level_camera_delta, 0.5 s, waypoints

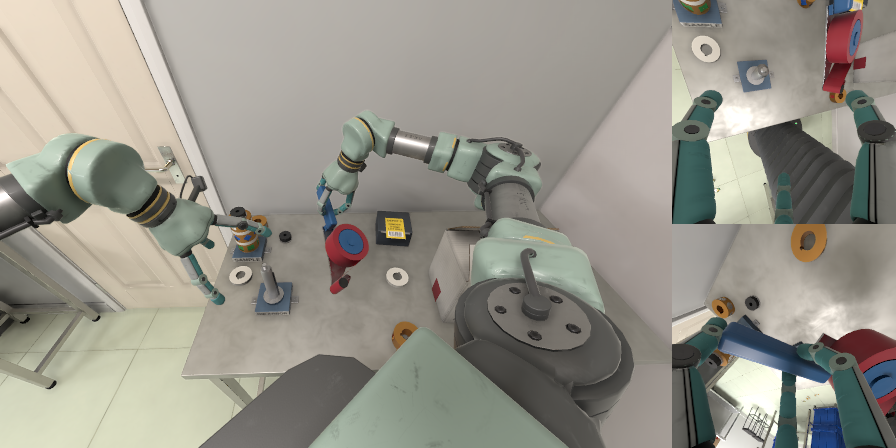R -24 460 558, -35 93 8, 32 20 -93, 65, tips 0 -76 146, 16 17 148, -15 16 148. L -203 383 313, 37 91 18, 82 -41 40, 142, tips 0 82 147, 71 -41 147, -71 -41 147. Base. Head -41 43. Camera 1483, 0 69 73, 100 0 0

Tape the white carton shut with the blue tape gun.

R546414542509527535485t500517504i468485480m532483479 L500500500 B500500500
